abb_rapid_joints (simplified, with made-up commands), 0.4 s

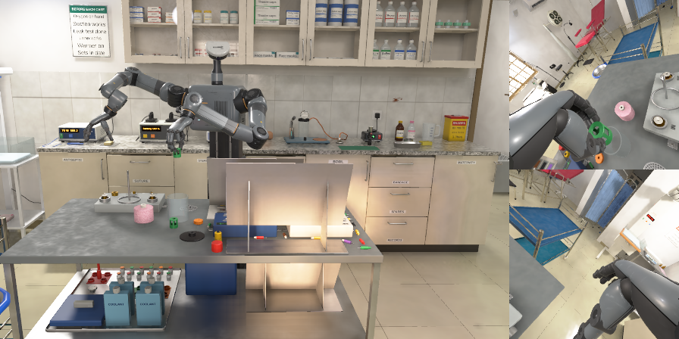R joints 65 117 -72 116 -110 75 -90, 439 -482 291, -1 0 -100, 39 -92 -1, 96, tips 17 -13 122, 29 106 123, 6 107 125, -18 107 121. L joints 49 25 -41 109 31 -95 44, 581 -5 302, -1 2 -100, -95 31 2, 27, tips 17 -24 123, 25 -69 125, 6 -67 124, -14 -42 57. Torso joints 770. Base. Camera 2264 760 656, -94 -23 -24, -24 97 2
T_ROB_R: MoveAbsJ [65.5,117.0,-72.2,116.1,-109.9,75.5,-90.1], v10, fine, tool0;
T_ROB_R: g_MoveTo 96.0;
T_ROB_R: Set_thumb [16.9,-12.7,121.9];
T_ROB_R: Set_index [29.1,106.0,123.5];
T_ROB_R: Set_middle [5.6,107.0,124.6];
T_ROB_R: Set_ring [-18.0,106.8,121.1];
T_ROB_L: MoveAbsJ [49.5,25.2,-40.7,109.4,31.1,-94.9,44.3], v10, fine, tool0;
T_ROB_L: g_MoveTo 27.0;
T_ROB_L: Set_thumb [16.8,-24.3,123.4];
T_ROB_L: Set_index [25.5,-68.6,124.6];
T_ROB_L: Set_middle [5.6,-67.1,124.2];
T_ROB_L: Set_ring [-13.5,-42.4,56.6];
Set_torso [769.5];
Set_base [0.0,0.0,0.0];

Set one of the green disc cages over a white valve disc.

T_ROB_R: MoveAbsJ [65.5,117.1,-72.2,116.1,-109.8,75.5,-90.1], v10, fine, tool0;
T_ROB_L: MoveAbsJ [50.7,16.1,-50.5,97.3,23.5,-86.5,49.4], v300, fine, tool0;
T_ROB_L: g_MoveTo 12.4;
T_ROB_L: Set_thumb [17.8,-34.4,121.3];
T_ROB_L: Set_index [25.5,-63.2,123.4];
T_ROB_L: Set_middle [5.6,-63.3,122.5];
T_ROB_L: Set_ring [-13.3,-41.7,57.3];
